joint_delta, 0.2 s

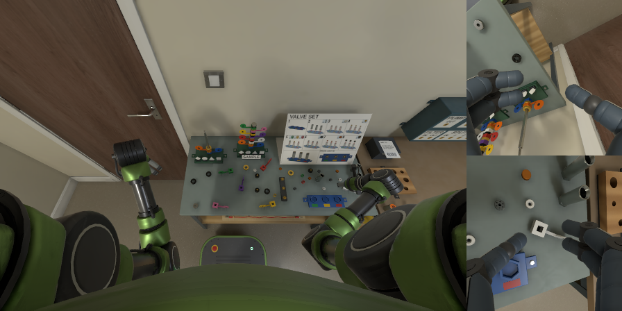R joints 53 6 92 24 -101 30, 415 -581 876, 36 -39 -85, -1 -91 41, 40, tips 0 -29 145, 12 28 146, -12 28 147. L joints 16 -6 132 -19 -90 -144, 434 345 1029, 11 -8 -99, 57 82 0, 43, tips 0 31 129, 12 -29 130, -12 -29 131. Torso joints 711. Base. Head 0 60. Camera 99 -1 1700, 50 0 -87, 0 -100 0

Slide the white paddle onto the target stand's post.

R534522461642571774501t500501500i500499500m500500500 L535522536426400480501t500500500i500500499m500500500 B500500500
